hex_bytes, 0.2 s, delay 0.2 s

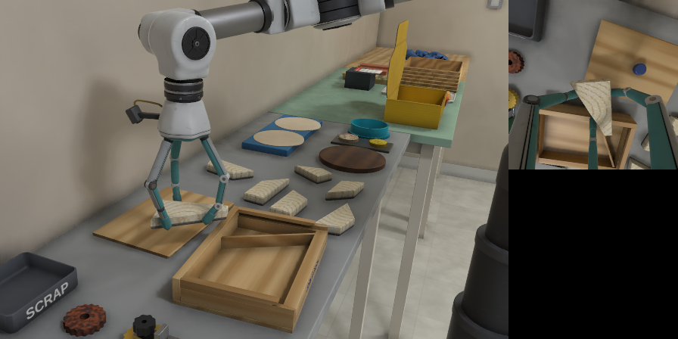R -103 391 750, -1 100 0, 62 0 78, 66, tips 0 -38 199, 38 21 199, -32 18 200. Base. Camera 463, 2 37 93, 100 -4 0

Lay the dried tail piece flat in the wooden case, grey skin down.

6FD94681D8077F78DEB52800800800800800800800800800800800800
